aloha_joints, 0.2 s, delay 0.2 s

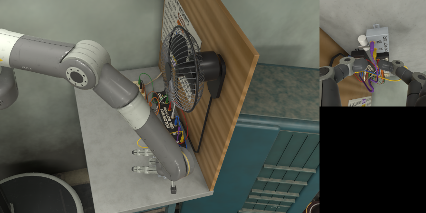R joints 41 76 -1 66 22 71 112, 614 -285 93, 21 55 -81, -94 35 -1, 19, tips 0 -22 158, 30 125 157, 0 20 160, -30 124 157. Torso joints 958. Base. Camera 223 -959 1211, 30 62 -73, 93 -37 7
[0.710, 1.324, -0.022, 1.147, 0.378, 1.232, 1.952, 0.13, 0.000, -0.022, 0.158, 0.030, 0.125, 0.157, 0.000, 0.020, 0.160, -0.030, 0.124, 0.157, 0.958, 0.000, 0.000, 0.000]

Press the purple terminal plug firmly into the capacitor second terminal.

[0.736, 1.212, -0.060, 1.227, 0.337, 1.307, 1.948, 0.13, 0.000, -0.023, 0.158, 0.030, 0.125, 0.157, 0.000, 0.021, 0.160, -0.030, 0.125, 0.157, 0.958, 0.000, 0.000, 0.000]
